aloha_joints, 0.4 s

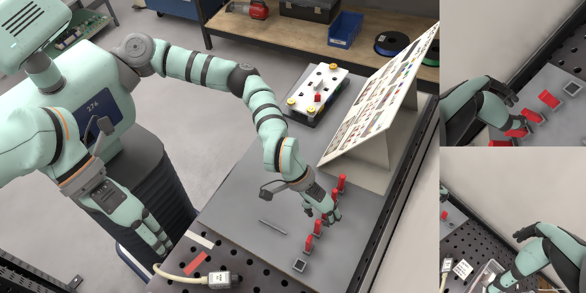R joints 131 60 -90 94 -113 94 -145, 525 -111 402, 0 0 -100, 100 0 0, 81, tips 13 -10 103, 18 89 104, 3 89 105. L joints 72 41 -51 72 70 -86 75, 670 186 112, 0 0 -100, -99 -11 0, 26, tips 12 -20 105, 18 -59 105, 3 -59 105. Torso joints 254. Base. Camera 823 -149 866, -51 38 -78, 75 64 -18
[1.262, 0.713, -0.891, 1.261, 1.218, -1.502, 1.307, 0.33, 0.012, -0.020, 0.105, 0.018, -0.059, 0.105, 0.003, -0.059, 0.105, 2.285, 1.047, -1.566, 1.645, -1.980, 1.633, -2.539, 1.00, 0.013, -0.010, 0.103, 0.018, 0.089, 0.104, 0.003, 0.089, 0.105, 0.254, 0.000, 0.000, 0.000]

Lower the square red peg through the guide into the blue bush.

[1.226, 0.694, -0.903, 1.238, 1.165, -1.443, 1.292, 0.25, 0.013, -0.026, 0.104, 0.018, -0.058, 0.105, 0.003, -0.058, 0.105, 2.285, 1.047, -1.566, 1.646, -1.980, 1.634, -2.539, 1.00, 0.013, -0.010, 0.103, 0.018, 0.089, 0.104, 0.003, 0.089, 0.105, 0.254, 0.000, 0.000, 0.000]
